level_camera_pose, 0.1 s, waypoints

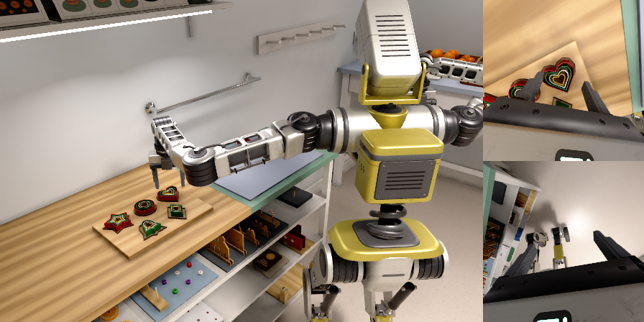R 593 521 1258, 0 100 0, 100 0 3, 110. L -260 657 1096, -1 100 0, 99 1 13, 75. Base. Camera 722, -1 47 88, 100 3 0
R648630564500600500600500503110 L435664524499600500599501513075 B500500500

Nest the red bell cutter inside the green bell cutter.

L438663527499600500599501510079 B499500500
